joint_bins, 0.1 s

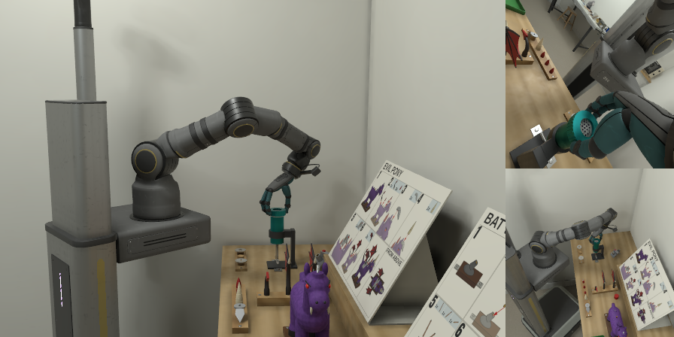R joints 58 60 61 86 143 -99 29, 398 -126 174, 0 0 -100, -94 33 0, 44, tips 13 11 104, 21 67 105, 5 67 105. Torso joints 577. Base. Camera -657 -1263 540, 64 76 -15, 76 -64 0

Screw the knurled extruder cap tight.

144 132 137 135 134 143 160 91 128 128 128 128 128 128 128 128 128 128 128 128 128
